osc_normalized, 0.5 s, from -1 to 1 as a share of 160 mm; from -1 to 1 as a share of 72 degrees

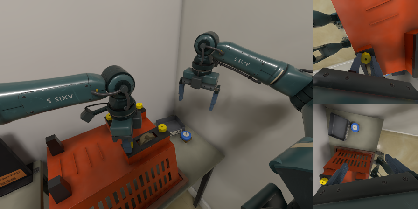R 432 -380 364, 0 0 -100, -87 -49 0, 110. L 398 -96 316, 0 0 -100, 91 -42 0, 27. Base. Camera 108 -42 658, 73 -38 -57, -46 -89 0

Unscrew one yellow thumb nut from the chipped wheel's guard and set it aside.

[0.000, 0.000, 0.000, 0.000, 0.000, 0.000, -1.00, 0.002, -0.004, 0.007, -0.001, 0.008, 0.793, 0.58, 0.000, 0.000, 0.000]
